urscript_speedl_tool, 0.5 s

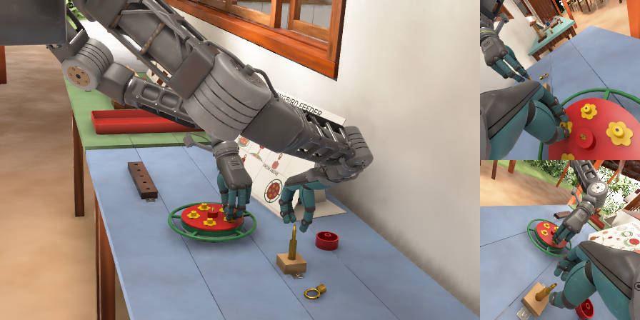R 154 527 1170, -2 100 4, -55 -4 83, 29, tips 15 25 125, 24 69 125, 6 70 125, -10 40 66. L 14 582 1315, 2 100 -4, -48 4 88, 7, tips 15 -33 125, 24 -55 126, 6 -55 125, -10 -43 57. Base. Camera 640, 2 32 95, 100 -6 0

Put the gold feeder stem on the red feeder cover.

speedl(in_tool([0.005, -0.005, 0.076, 0.00, 0.00, 0.00]), a=5) # right
rq_move(231) # right
set_thumb([0.000, 0.020, 0.000]) # right
set_index([0.000, -0.017, 0.000]) # right
set_middle([0.000, -0.020, 0.000]) # right
set_ring([0.000, 0.000, 0.000]) # right
speedl(in_tool([0.008, 0.019, -0.064, 0.23, 0.20, -0.48]), a=5) # left
rq_move(138) # left
set_thumb([0.000, 0.035, 0.001]) # left
set_index([0.000, -0.040, 0.001]) # left
set_middle([0.000, -0.042, 0.000]) # left
set_ring([0.000, 0.001, 0.009]) # left
set_base([0.000, 0.000, 0.000])
